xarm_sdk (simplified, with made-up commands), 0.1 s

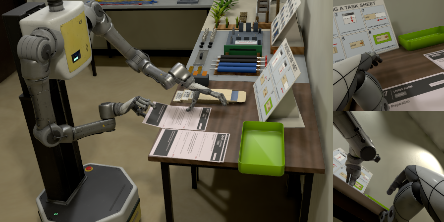R 420 52 38, 90 -4 -42, 42 -2 91, 26, tips 14 21 134, 16 80 135, 7 47 81, -11 43 71. L 664 146 14, 21 -40 -89, -98 -14 -17, 104, tips 6 40 114, 25 -143 112, 6 -143 112, -11 -143 108. Base. Camera 1047 -1528 1000, -29 82 -49, 95 29 -7
right.set_servo_cartesian([419.9, 51.9, 38.4, 115.1, 0.0, 87.5])
right.set_gripper_position(213)
right.move_thumb(13.7, 21.2, 134.3)
right.move_index(16.3, 79.6, 135.3)
right.move_middle(6.8, 47.2, 80.7)
right.move_ring(-11.2, 43.4, 71.4)
left.set_servo_cartesian([663.6, 145.7, 14.0, -169.5, -25.1, -86.1])
left.set_gripper_position(850)
left.move_thumb(5.7, 39.6, 114.3)
left.move_index(24.7, -142.6, 111.6)
left.move_middle(6.3, -143.0, 112.4)
left.move_ring(-11.2, -143.3, 108.4)
base.move(0.0, 0.0, 0.0)

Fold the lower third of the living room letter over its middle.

right.set_servo_cartesian([433.9, 53.1, 69.6, 117.4, 0.3, 87.4])
right.set_gripper_position(209)
right.move_thumb(13.7, 21.7, 134.3)
right.move_index(15.7, 79.6, 135.0)
right.move_middle(6.7, 46.5, 80.3)
right.move_ring(-11.2, 43.4, 71.5)
left.set_servo_cartesian([664.1, 145.8, 9.9, -168.2, -25.0, -86.5])
left.move_thumb(5.7, 38.5, 115.1)
left.move_middle(6.4, -143.0, 112.4)
left.move_ring(-11.7, -142.6, 108.8)
base.move(-0.2, 0.1, 0.0)
